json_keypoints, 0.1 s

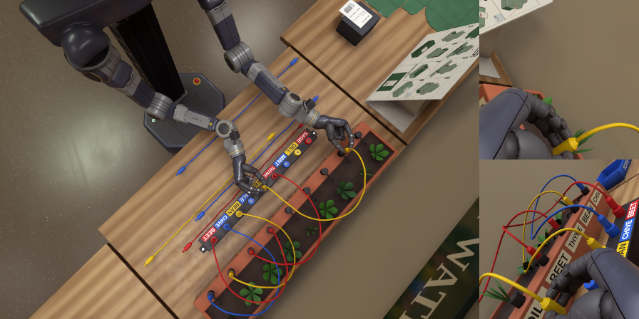R 681 -110 943, 96 25 -11, 25 -97 -1, 9, tips 14 34 124, 24 58 125, 7 58 125, -10 42 56, -22 41 51. L 792 175 998, 91 -39 -11, -39 -92 -1, 9, tips 14 -34 124, 23 -58 125, 6 -58 125, -10 -43 56, -22 -42 51. Base. Camera 690 -253 1932, -13 16 -98, 71 70 2
{"right": {"points": [565.4, -139.7, 956.0, 677.4, -95.9, 943.0, 684.5, -123.9, 942.6], "thumb": [14.4, 33.9, 124.0], "index": [24.1, 57.6, 125.2], "middle": [6.5, 58.0, 124.9], "ring": [-10.4, 42.0, 56.3], "little": [-21.8, 41.2, 51.1]}, "left": {"points": [682.0, 221.5, 1011.2, 785.9, 161.3, 997.6, 797.3, 188.0, 997.8], "thumb": [14.3, -34.0, 123.9], "index": [23.4, -58.0, 125.4], "middle": [5.8, -58.1, 124.9], "ring": [-10.3, -42.7, 56.1], "little": [-22.0, -41.8, 50.6]}, "base": [0.0, 0.0, 0.000]}

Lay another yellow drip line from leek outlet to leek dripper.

{"right": {"points": [565.0, -139.5, 952.5, 678.1, -99.9, 940.3, 683.1, -119.3, 939.9], "thumb": [17.5, 53.7, 116.7], "index": [22.1, 47.7, 121.4], "middle": [5.4, 49.4, 121.2], "ring": [-10.6, 42.2, 56.0], "little": [-21.4, 41.2, 51.0]}, "left": {"points": [681.8, 221.6, 1009.1, 787.5, 165.6, 995.6, 795.4, 184.0, 995.7], "thumb": [15.9, -52.9, 117.0], "index": [21.8, -48.4, 122.0], "middle": [5.2, -49.2, 121.1], "ring": [-10.7, -42.1, 56.0], "little": [-21.3, -41.0, 51.2]}}
